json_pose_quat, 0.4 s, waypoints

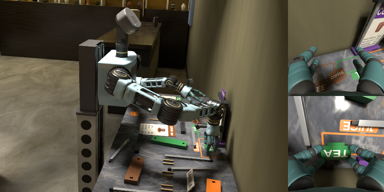R 543 -121 36, 0 0 -100, -6 100 0, 57, tips 19 -36 119, 19 37 119, -19 36 119, -19 -37 119. L 512 279 141, 87 -27 -40, -29 -96 0, 92, tips 19 54 131, 19 -54 131, -19 -53 132, -19 54 131. Base. Camera 307 -1507 782, -8 94 -34, 99 10 5
{"right": {"position": [0.543, -0.121, 0.036], "rotation": [0.001, -0.029, 1.000, 0.002], "gripper": 0.057, "thumb": [0.019, -0.036, 0.119], "index": [0.019, 0.037, 0.119], "middle": [-0.019, 0.036, 0.119], "ring": [-0.019, -0.037, 0.119]}, "left": {"position": [0.512, 0.279, 0.141], "rotation": [0.083, 0.829, -0.123, 0.540], "gripper": 0.092, "thumb": [0.019, 0.054, 0.131], "index": [0.019, -0.054, 0.131], "middle": [-0.019, -0.053, 0.132], "ring": [-0.019, 0.054, 0.131]}, "base": [0.000, 0.000, 0.000]}

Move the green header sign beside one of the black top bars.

{"right": {"position": [0.453, -0.121, 0.097], "gripper": 0.042, "thumb": [0.019, -0.030, 0.118], "index": [0.019, 0.025, 0.117], "middle": [-0.019, 0.023, 0.117], "ring": [-0.019, -0.025, 0.117]}, "left": {"position": [0.513, 0.279, 0.141], "middle": [-0.019, -0.054, 0.132], "ring": [-0.019, 0.055, 0.131]}, "base": [-0.001, -0.001, 0.000]}
